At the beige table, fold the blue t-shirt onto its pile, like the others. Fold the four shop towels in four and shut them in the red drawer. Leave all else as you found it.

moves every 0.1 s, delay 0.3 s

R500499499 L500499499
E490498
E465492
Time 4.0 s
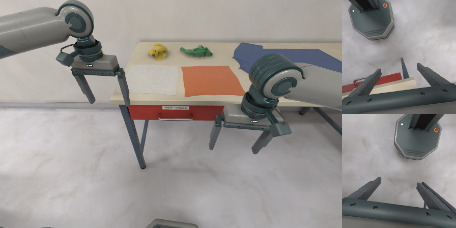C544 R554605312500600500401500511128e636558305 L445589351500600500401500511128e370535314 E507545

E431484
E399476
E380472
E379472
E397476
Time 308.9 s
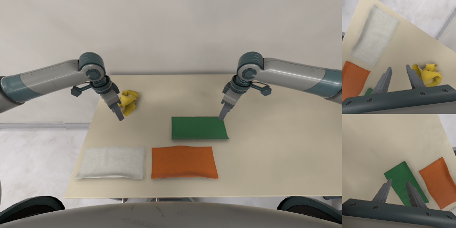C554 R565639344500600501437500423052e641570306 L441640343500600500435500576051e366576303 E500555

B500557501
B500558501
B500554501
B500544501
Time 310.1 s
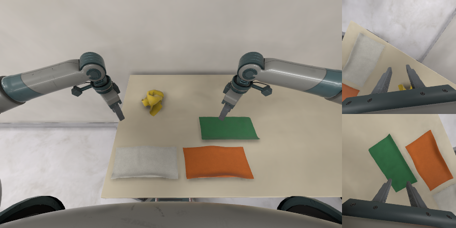C554 R566640344500600501436500423052e642569305 L441639343500600500435500576051e366576304 E500555

R448500519503496504500
R440501523503496505500
R433502524503496505500
R430503525503496505500
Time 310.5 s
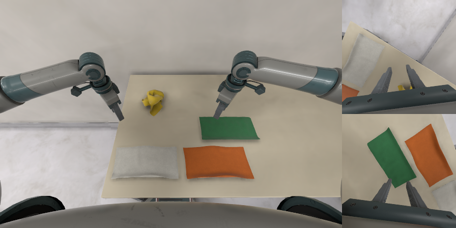C554 R559639347498600502438500422052e638571310 L441640343500600500435500576051e366576303 E500555

R430503524504496504500e447508533
R431504523504496504500e444507531
R433505522503497504500
R435506521502498503497
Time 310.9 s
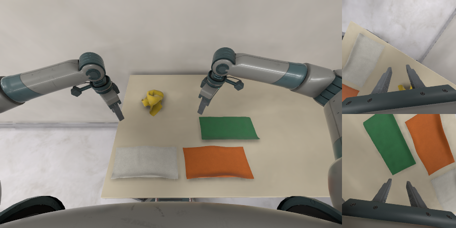C555 R540640354494600504441499419052e623574321 L441640343500600500435500576051e366576303 E500555

R436507520502498503500
R437508519
R438512518
R440517518
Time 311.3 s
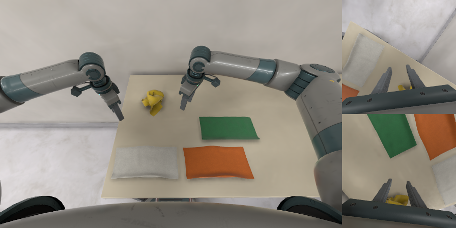C555 R521641360490599506444500417052e606576330 L441640343500600500435500576051e366576303 E500555

R446523515
R453527512
R464525509e461512502
R475520506e472508501
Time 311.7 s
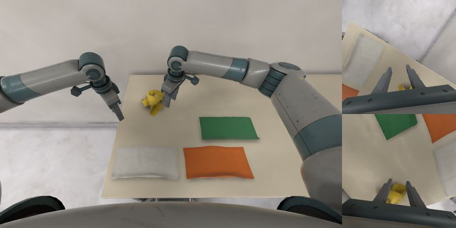C555 R500645367488599507445499416049e588579335 L441640343500600500435500576051e366576303 E500555

R486513503
R493506501
hold
hold
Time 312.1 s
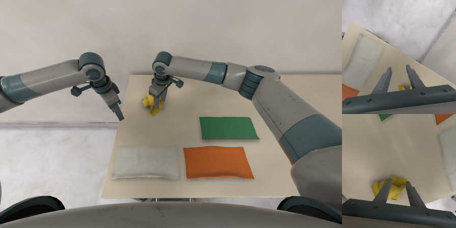C555 R487653371488599507445499416049e575583336 L441640343500600500435500576051e366576303 E500555

hold
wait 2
R502499499
R503499499
hold
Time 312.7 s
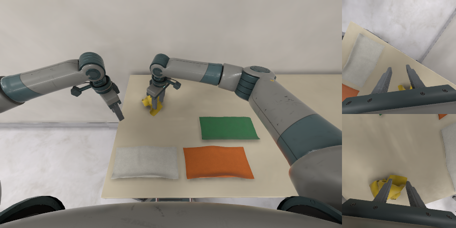C555 R485655371488599507445500416049e573583336 L441640343500600500435500576051e366576303 E500555

hold
hold
hold
R499504497501500500500
R496510496502501499500
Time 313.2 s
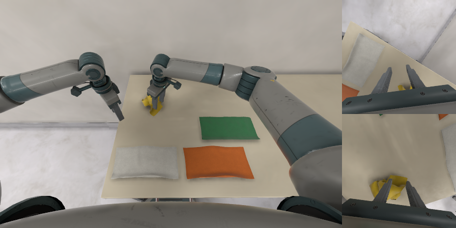C555 R485655371488599507445500416049e573583336 L441640343500600500435500576051e366576303 E500555

R493521495
R491529496502502499500
R493534501502501499500
R496535506
R498529511
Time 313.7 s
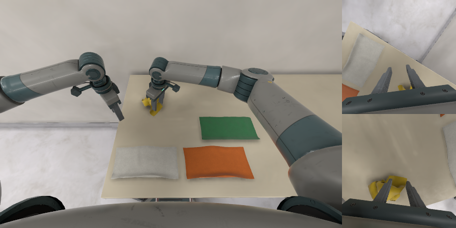C555 R484659371489599509444501417049e572585336 L441640343500600500435500576051e366576303 E500555

R499521512
R500512509
hold
R501501502
